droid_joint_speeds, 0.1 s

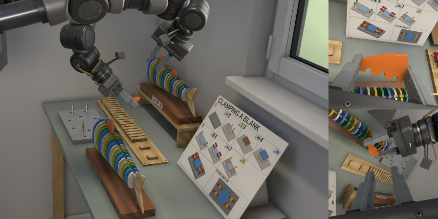R joints 111 -8 -145 34 -34 98 -79, 618 -26 448, -46 41 -79, -79 21 57, 26. L joints 112 -8 -127 115 -69 -38 46, 558 39 291, 74 -2 -67, 12 -98 17, 63. Torso joints 835. Base. Camera 544 -1387 835, 8 93 -37, 100 -6 7

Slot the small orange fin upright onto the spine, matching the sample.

[0.06, 0.12, 0.24, 0.45, -0.27, -0.41, -0.17, 0.77, 0.20, -0.07, 0.00, 0.24, 0.11, -0.26, -0.47, 0.48, -0.001, 0.000, 0.000, 0.00]
